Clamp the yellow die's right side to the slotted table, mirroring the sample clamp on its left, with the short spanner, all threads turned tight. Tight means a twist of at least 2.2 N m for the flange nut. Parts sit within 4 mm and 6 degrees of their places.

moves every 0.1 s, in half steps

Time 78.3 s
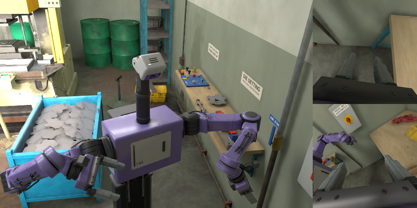C527 R472648406590544506491531405094e369676441 L603713448557582497495500400045e618665520

B490501429
L502500501 B490501433
B491501437
R502498501 B492501440
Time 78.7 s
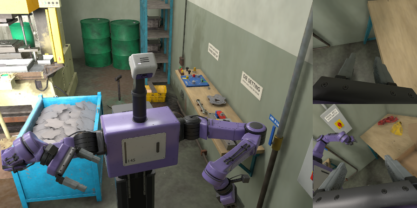C527 R449648415589544487472531409094e355676470 L586713429556582486475500403045e615665496

B492501445
B493501450
B494501455
L502500501 B494501460
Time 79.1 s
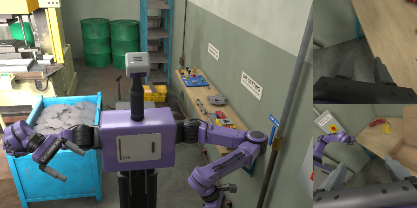C527 R433647424586544474458531415094e349676492 L571713417553582477460500408045e610665479

B495501465
R502500501 B496501471
L502500501 B497501476
B497501482
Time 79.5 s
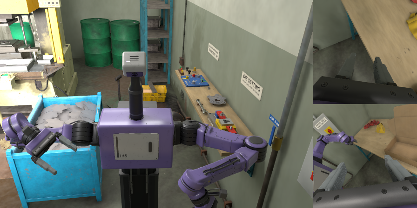C527 R424647431583544466451531419094e347676507 L561713411550582473452500412045e605665470

R503500499 L502500501 B498501488
R503500499 B500501494
hold
hold
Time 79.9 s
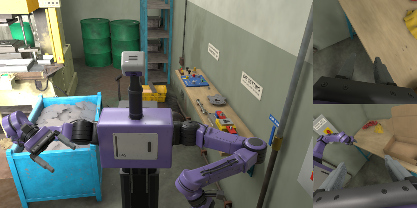C527 R423647432583544464449531420094e346676510 L559713410550582471450500413045e604665467

hold
hold
B500500500
B498500500
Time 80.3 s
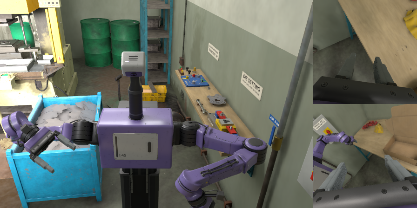C527 R422648432582544464449531420094e346675510 L559713410550582471450500413045e604665467

B493500500
B486500500
B478500501
B471500502
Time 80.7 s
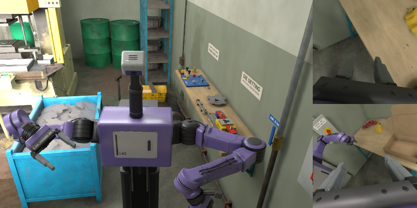C527 R421648437582544464448531421094e346675517 L558714413549582471449500414045e604665471

B464500503
B458499503
B452499503
B447499501
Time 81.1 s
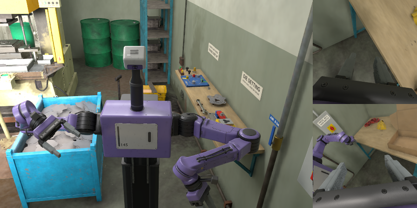C527 R422648455582544463448531421094e346675534 L558713431549582471449500414045e604665489

B442499498
B438499497
B434499496
B431500495
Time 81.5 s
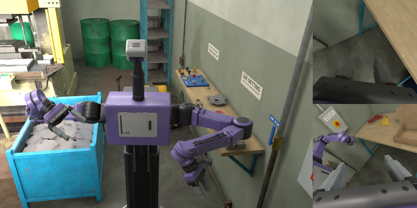C527 R421648482582544463447531421094e347675561 L557713457549582471448500414045e604665514

B429500494
B428500495
B427500496
B427500495
